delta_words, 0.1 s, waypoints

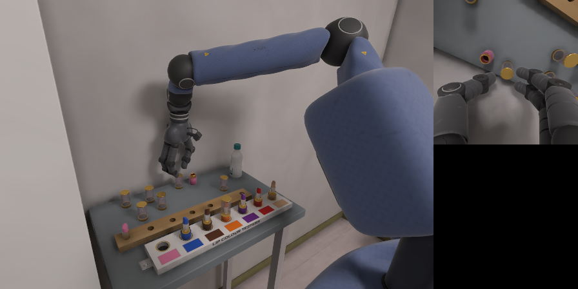R -126 386 753, -5 100 8, -55 3 -84, 35, tips 0 -30 176, 15 28 178, -15 28 178. Base. Camera 469, 1 37 93, 100 -2 0

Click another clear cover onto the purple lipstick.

R down 14 away 1 tipaway 0 close 1t500500500i500499500m500500500 B499500500
